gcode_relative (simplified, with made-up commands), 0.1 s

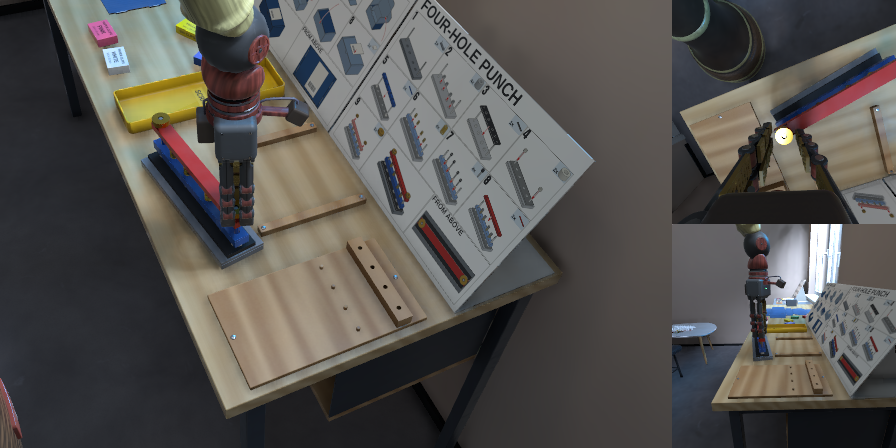R 551 219 111, -1 0 -100, 39 92 0, 37. Camera 264 -408 869, 39 52 -76, 85 -51 9

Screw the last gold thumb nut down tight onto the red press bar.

G91 G1 X-0.8 Y0.0 Z-0.9 A-0.1 B0.0 C6.5 S18.0
